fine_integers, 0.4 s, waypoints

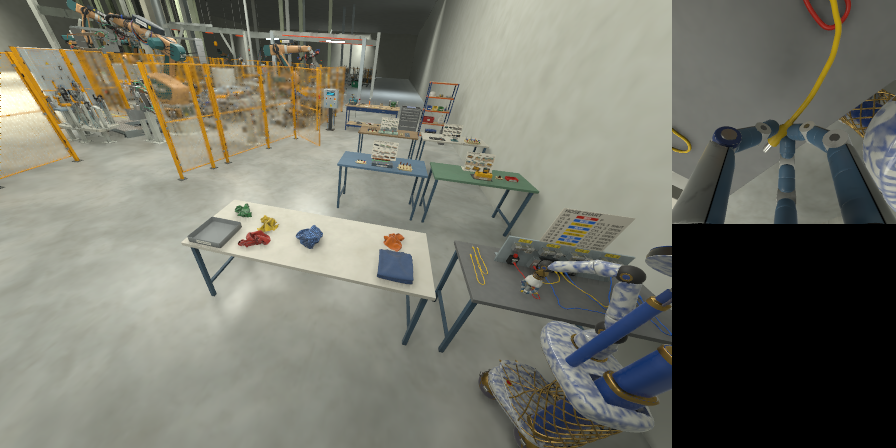R 371 228 88, 1 0 -100, -96 -28 -1, 7, tips 0 -15 146, 8 8 144, -5 8 142. Base. Camera -909 1343 1305, 80 16 -58, 23 -97 5
37095,22813,8774,-25099,18773,-115,741,0,-1514,14597,796,781,14397,-463,750,14199,0,0,0

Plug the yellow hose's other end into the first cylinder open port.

44837,19242,12832,-19337,24317,-474,970,0,897,13091,-1425,-817,12590,1239,-752,12697,1,-25,-1
